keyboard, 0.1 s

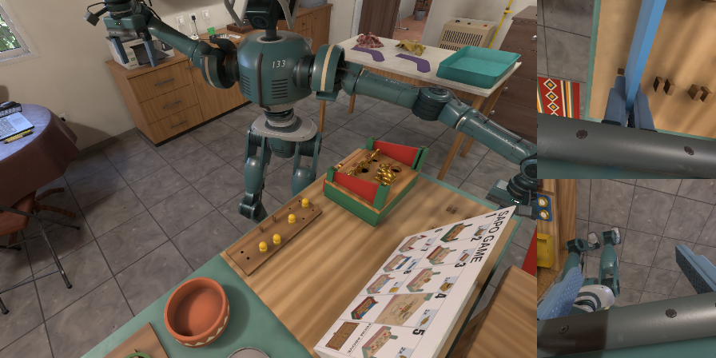R -417 267 855, 0 100 0, -92 0 39, 110. L 612 651 480, 1 100 1, -68 0 74, 5. Base. Camera 712, -4 68 73, 100 7 0

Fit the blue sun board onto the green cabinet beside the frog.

L> r10 x5
